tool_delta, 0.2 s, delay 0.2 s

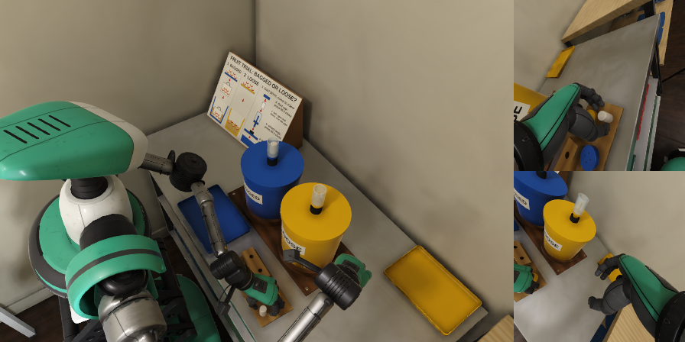R 177 813 361, -3 100 -3, 56 4 83, 44, tips 15 17 124, 24 76 125, 7 76 125, -10 40 66, -21 39 59. L 17 1078 411, 0 100 -1, -98 0 20, 35, tips 15 -22 125, 24 -72 126, 7 -71 126, -10 -40 66, -21 -39 60. Base. Camera 1898, 0 76 65, 100 0 0

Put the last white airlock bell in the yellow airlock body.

R500500500t500501500i500500500m500499500r500500499l501500499 L500500500500500500481t500488500i500512500m500512500r500500500l500500500 B500500500
